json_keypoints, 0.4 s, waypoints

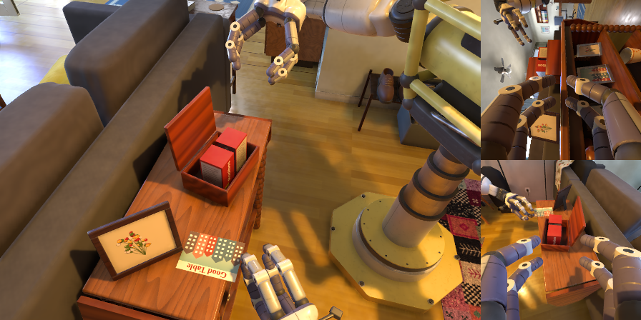R 608 -303 250, 61 52 -60, 70 -70 12, 92, tips 29 -59 235, 29 59 234, -29 59 235, -29 -59 235. L 757 154 0, 10 -100 -1, 0 1 -100, 23, tips 29 25 234, 29 -24 234, -29 -24 234, -29 24 235. Camera 918 483 759, -22 -64 -73, -95 32 0
{"right": {"points": [534.4, -365.3, 321.7, 568.7, -264.0, 243.4, 647.5, -342.8, 256.6], "thumb": [29.5, -59.2, 234.6], "index": [29.5, 58.6, 234.4], "middle": [-29.5, 58.9, 234.6], "ring": [-29.5, -58.9, 234.9]}, "left": {"points": [744.9, 273.2, 1.0, 756.8, 153.9, -21.2, 756.8, 153.7, 22.1], "thumb": [29.5, 24.5, 234.4], "index": [29.5, -24.4, 234.1], "middle": [-29.5, -24.4, 234.1], "ring": [-29.5, 24.3, 234.6]}}

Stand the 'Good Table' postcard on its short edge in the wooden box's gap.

{"right": {"points": [534.6, -365.2, 321.6, 568.9, -263.9, 243.4, 647.7, -342.6, 256.5], "thumb": [29.5, -59.3, 234.7], "index": [29.5, 58.5, 234.5], "middle": [-29.5, 59.0, 234.5], "ring": [-29.5, -59.7, 235.0]}, "left": {"points": [763.7, 261.8, 0.3, 775.4, 142.3, -21.3, 775.5, 142.4, 22.0], "thumb": [29.5, 24.6, 234.4], "index": [29.5, -24.8, 234.2], "middle": [-29.5, -24.8, 234.2], "ring": [-29.5, 24.4, 234.3]}}
